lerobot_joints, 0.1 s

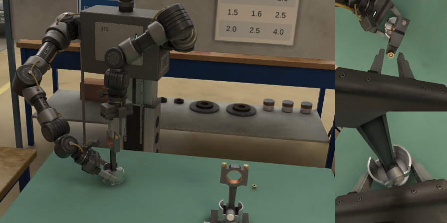R joints 70 5 -121 67 -14 33 -130, 452 97 33, -35 74 -57, 90 43 0, 80. L joints 115 12 -128 112 -51 11 -124, 476 126 218, 0 -1 -100, -77 63 -1, 30. Torso joints 794. Camera 1977 725 969, -89 -24 -38, -28 96 4
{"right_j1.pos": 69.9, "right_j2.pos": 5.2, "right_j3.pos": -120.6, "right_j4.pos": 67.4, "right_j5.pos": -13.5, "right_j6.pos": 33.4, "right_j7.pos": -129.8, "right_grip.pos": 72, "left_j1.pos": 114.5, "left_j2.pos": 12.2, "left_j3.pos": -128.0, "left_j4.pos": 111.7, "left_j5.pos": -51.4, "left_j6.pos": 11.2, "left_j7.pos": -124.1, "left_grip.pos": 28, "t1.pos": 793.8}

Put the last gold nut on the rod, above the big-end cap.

{"right_j1.pos": 70.0, "right_j2.pos": 5.1, "right_j3.pos": -120.7, "right_j4.pos": 67.2, "right_j5.pos": -13.6, "right_j6.pos": 33.7, "right_j7.pos": -129.9, "right_grip.pos": 60, "left_j1.pos": 115.0, "left_j2.pos": 12.6, "left_j3.pos": -127.4, "left_j4.pos": 112.1, "left_j5.pos": -52.0, "left_j6.pos": 11.7, "left_j7.pos": -124.1, "left_grip.pos": 28, "t1.pos": 793.8}
